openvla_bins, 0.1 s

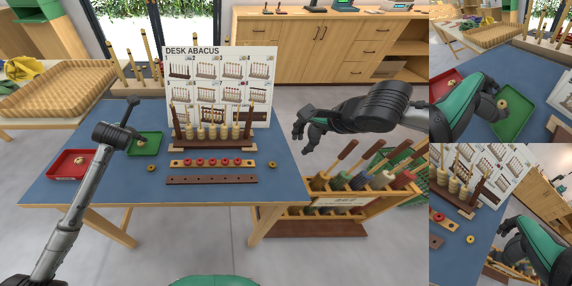R 248 0 475, 0 68 73, 0 -73 68, 41, tips 15 19 125, 24 74 125, 6 75 126, -10 40 66, -22 39 59. L -275 -22 599, 23 21 95, 90 33 -29, 26, tips 15 -18 124, 15 -75 126, 6 -43 74, -10 -40 66, -21 -39 60. Base. Camera 474, 0 -68 -74

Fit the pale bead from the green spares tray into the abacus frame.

128 128 128 128 128 128 108 128 128 128 128 128 128 128 128 128 128 128 128 128 128 128 128 132 131 128 128 128 45 128 124 127 128 131 127 128 128 126 128 128 127 128 128 127 128 128 128
